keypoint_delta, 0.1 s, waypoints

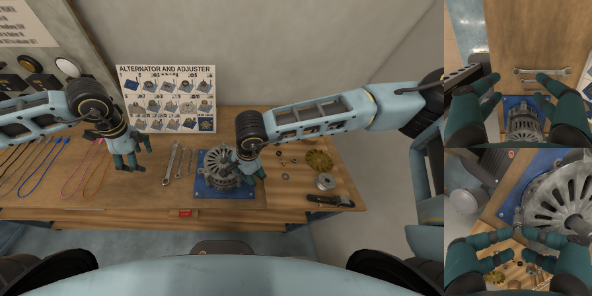R 76 467 231, 7 100 5, -61 0 79, 10, tips 19 -13 109, 19 13 109, -19 14 109, -19 -13 109. L -258 414 253, 0 100 1, 1 -1 100, 55, tips 19 35 132, 19 -36 131, -19 -35 131, -19 35 131. Base. Head 0 54. Camera 577, 0 81 58, 100 0 0

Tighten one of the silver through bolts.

R500500500497501504502501497t500500500i500500500m500499499r500502499 L500500501501500494501499503t500501500i500500500m500501500r500500500 B500500500 E500500
